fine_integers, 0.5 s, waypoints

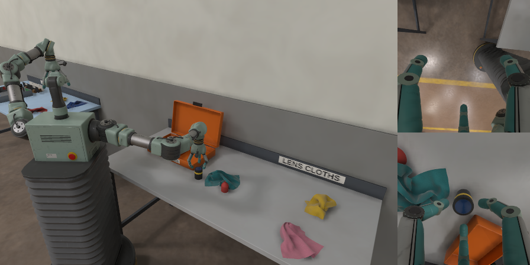R 159 -690 96, 0 0 -100, 59 81 0, 64, tips 0 -40 147, 35 20 147, -35 20 147. L 493 251 494, 0 0 -100, 0 -100 0, 142, tips 0 82 147, 71 -41 147, -71 -41 147. Base. Camera -1206 -702 966, 90 1 -43, 1 -100 1
15888,-68971,9553,-9783,-29840,8,6374,0,-3992,14656,3451,1973,14664,-3460,1996,14684,49264,25080,49442,-31412,-9,28,14210,0,8200,14657,7109,-4105,14653,-7109,-4105,14653,0,0,0

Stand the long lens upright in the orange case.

16063,-69166,5950,-9781,-29841,5,6363,0,-4001,14654,3509,2043,14656,-3420,1962,14676,49252,25082,49453,-31412,-7,21,14210,0,8201,14656,7109,-4106,14653,-7109,-4105,14653,-17,-5,-2
